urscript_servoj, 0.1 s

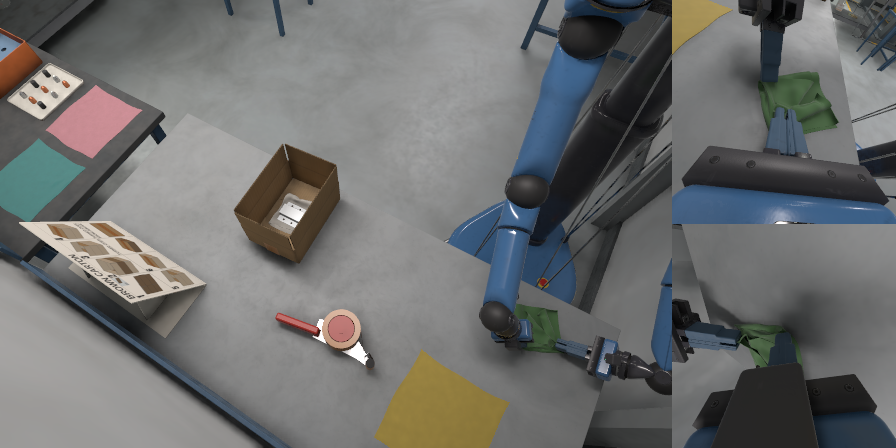R joints -13 31 46 33 -82 -16, 552 17 19, -17 52 -84, 34 -76 -55, 0. L joints 11 18 57 57 -91 77, 515 109 33, 0 -86 -52, -100 -5 9, 3. Torso joints 756. Base. Camera 962 -274 1239, -35 -25 -90, -50 86 -5
servoj([-0.2236, 0.5460, 0.8094, 0.5844, -1.4359, -0.2826]) # right
rq_move(255) # right
servoj([0.1908, 0.3126, 0.9947, 0.9991, -1.5954, 1.3473]) # left
rq_move(246) # left
set_torso([0.756])
set_base([0.000, 0.000, 0.0000])

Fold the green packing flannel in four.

servoj([-0.2229, 0.5495, 0.7940, 0.5822, -1.4268, -0.2888]) # right
rq_move(254) # right
servoj([0.1903, 0.3119, 0.9998, 0.9978, -1.5970, 1.3520]) # left
rq_move(205) # left
